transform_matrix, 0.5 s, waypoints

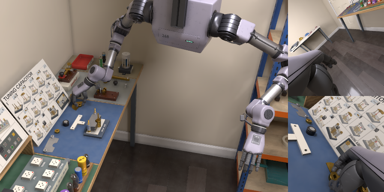R 199 -524 17, 3 -3 -100, 70 -71 4, 19, tips 15 30 124, 22 64 125, 5 63 125, -12 41 58, -27 39 53. L 328 449 126, 0 0 -100, -100 0 0, 96, tips 15 12 123, 26 -105 124, 5 -106 125, -16 -106 122, -40 -102 103. Base. Camera 1492 469 1158, -76 -34 -56, -43 90 4
right matrix: 0.716 0.698 0.029 0.199 0.699 -0.715 -0.032 -0.524 -0.001 0.043 -0.999 0.017; gripper: 0.019; thumb: 0.015 0.030 0.124; index: 0.022 0.064 0.125; middle: 0.005 0.063 0.125; ring: -0.012 0.041 0.058; little: -0.027 0.039 0.053
left matrix: 0.000 -1.000 0.000 0.328 -1.000 0.000 0.000 0.449 0.000 0.000 -1.000 0.126; gripper: 0.096; thumb: 0.015 0.012 0.123; index: 0.026 -0.105 0.124; middle: 0.005 -0.106 0.125; ring: -0.016 -0.106 0.122; little: -0.040 -0.102 0.103
base: 0.000 0.000 0.000

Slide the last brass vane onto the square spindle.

right matrix: 0.694 0.719 0.031 0.226 0.720 -0.693 -0.031 -0.480 -0.001 0.044 -0.999 0.071; gripper: 0.004; thumb: 0.016 0.043 0.120; index: 0.022 0.058 0.124; middle: 0.005 0.055 0.122; ring: -0.012 0.042 0.056; little: -0.027 0.040 0.051
